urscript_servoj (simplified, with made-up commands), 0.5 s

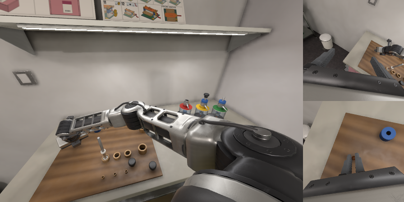R joints 77 8 -97 51 -123 56 61, 661 -73 899, 52 -4 -85, -7 -100 0, 11. L joints 129 81 -116 139 -122 57 59, 450 247 1169, 82 -17 -54, -20 -98 1, 110. Torso joints 468. Base. Head -48 29. Camera 101 -67 1368, 59 -65 -48, -74 -67 0
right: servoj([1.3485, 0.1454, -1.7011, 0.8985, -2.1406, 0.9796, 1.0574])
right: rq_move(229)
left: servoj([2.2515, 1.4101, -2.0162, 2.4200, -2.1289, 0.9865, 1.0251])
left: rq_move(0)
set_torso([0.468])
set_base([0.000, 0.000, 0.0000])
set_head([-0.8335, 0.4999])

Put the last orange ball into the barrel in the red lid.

right: servoj([1.4223, 0.5257, -1.6987, 1.3850, -2.1752, 1.0839, 1.1691])
right: rq_move(255)
set_base([0.000, 0.000, 0.0004])
